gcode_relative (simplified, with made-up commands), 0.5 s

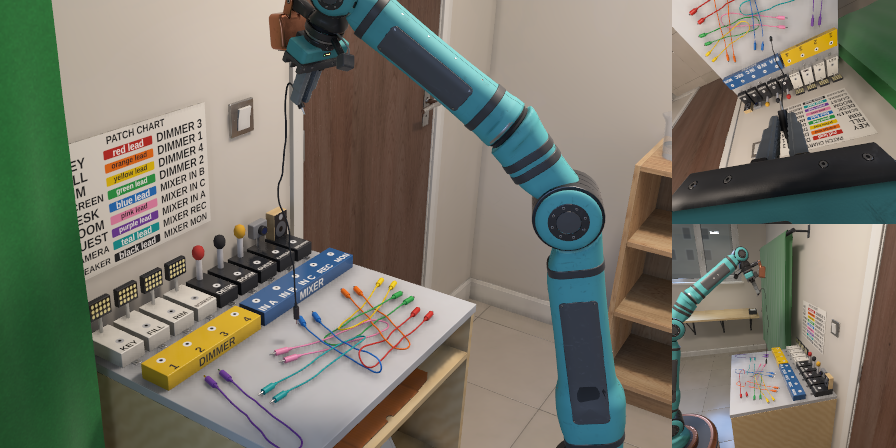R 531 399 556, 40 10 -91, -23 97 0, 12. Camera -710 1126 949, 76 -50 -41, -54 -84 2

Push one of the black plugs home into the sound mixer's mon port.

G91 G1 X0.0 Y0.0 Z0.0 A0.0 B0.0 C0.0 S0.0
